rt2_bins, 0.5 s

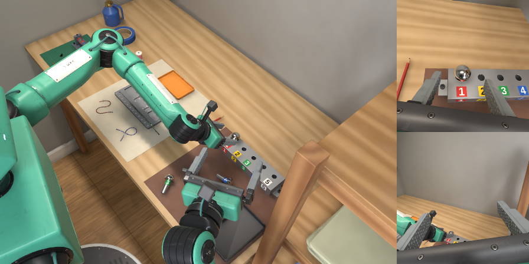R 501 -179 1295, 78 62 -7, 62 -77 16, 110. L 687 98 955, 78 2 -63, 3 -100 1, 70. Camera 242 -505 1922, 30 54 -79, 88 -47 1

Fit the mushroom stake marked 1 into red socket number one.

0 128 128 128 128 128 128 0 94 127 158 128 128 128 92
